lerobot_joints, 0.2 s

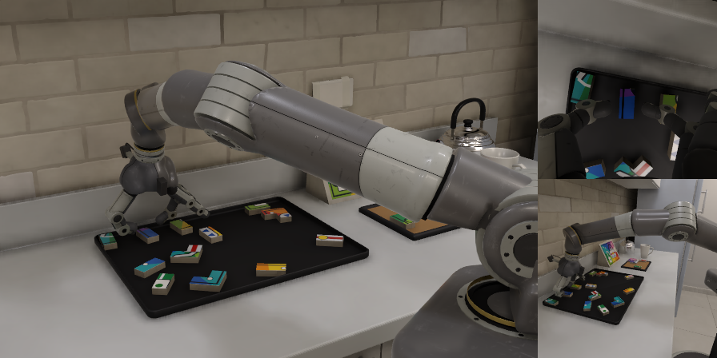R joints -19 69 -57 60 38 69 56, 840 -109 32, 26 -11 -96, -29 -96 3, 45, tips 0 -36 160, 30 124 157, 0 33 162, -30 125 157. Torso joints 772. Base. Camera -93 733 562, 55 -76 -33, -81 -58 -1
{"j1.pos": -18.7, "j2.pos": 68.9, "j3.pos": -57.3, "j4.pos": 60.0, "j5.pos": 37.5, "j6.pos": 69.5, "j7.pos": 56.3, "grip.pos": 30, "thumb_x.pos": 0.0, "thumb_y.pos": -35.6, "thumb_z.pos": 159.6, "index_x.pos": 30.3, "index_y.pos": 124.4, "index_z.pos": 157.0, "middle_x.pos": 0.0, "middle_y.pos": 32.6, "middle_z.pos": 161.7, "ring_x.pos": -30.3, "ring_y.pos": 124.7, "ring_z.pos": 157.0, "t1.pos": 772.2, "forward.pos": 0.0, "left.pos": 0.0, "turn_left.pos": 0.0}

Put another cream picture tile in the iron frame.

{"j1.pos": -18.7, "j2.pos": 69.3, "j3.pos": -56.9, "j4.pos": 60.4, "j5.pos": 38.1, "j6.pos": 68.6, "j7.pos": 56.2, "grip.pos": 18, "thumb_x.pos": 0.0, "thumb_y.pos": -26.7, "thumb_z.pos": 158.3, "index_x.pos": 30.3, "index_y.pos": 123.9, "index_z.pos": 157.5, "middle_x.pos": 0.0, "middle_y.pos": 24.1, "middle_z.pos": 160.1, "ring_x.pos": -30.3, "ring_y.pos": 125.0, "ring_z.pos": 157.2, "t1.pos": 772.1, "forward.pos": 0.0, "left.pos": 0.0, "turn_left.pos": 0.0}
